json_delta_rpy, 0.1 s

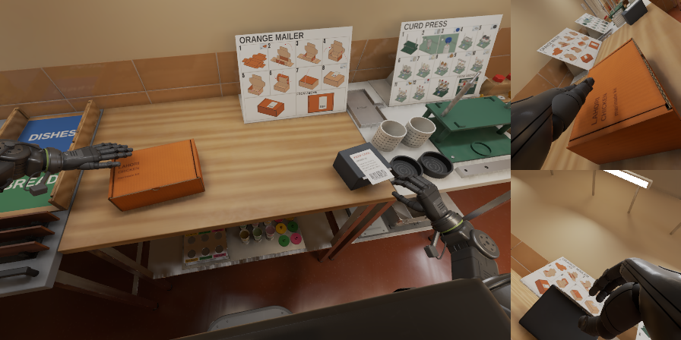R 381 -453 82, 81 34 -47, 43 19 88, 27, tips 12 19 105, 18 59 105, 4 59 105, -11 60 102, -23 61 92. L 570 338 86, 10 -19 -98, -47 86 -21, 25, tips 46 -87 63, 22 -121 81, 4 -129 86, -15 -121 82, -33 -103 71. Base. Head -10 54. Camera 124 -13 623, 58 -10 -81, -17 -98 0

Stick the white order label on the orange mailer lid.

{"right": {"position": {"x": 6.6, "y": 2.4, "z": -0.1}}}
